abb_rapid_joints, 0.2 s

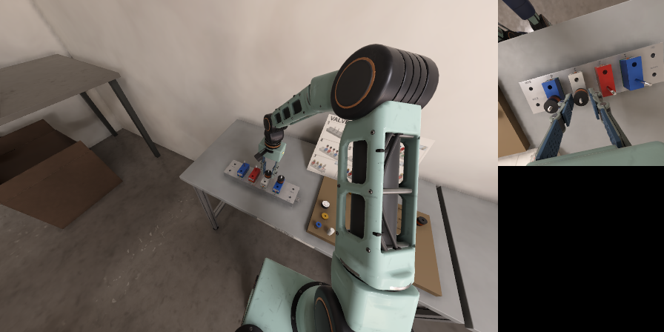R joints -19 42 18 98 -18 43 51, 469 275 72, 0 0 -100, 9 100 0, 37. Torso joints 436. Base. Head 24 50. Camera -10 166 693, 59 26 -77, 40 -92 0
MoveAbsJ [-18.7,41.6,18.2,97.9,-17.6,43.5,50.7], vmax, fine, tool0;
g_MoveTo 36.7;
Set_torso [435.6];
Set_base [0.0,0.0,0.0];
Set_head [23.7,50.1];

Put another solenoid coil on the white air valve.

g_MoveTo 45.0;
Set_base [-0.1,-0.2,0.0];
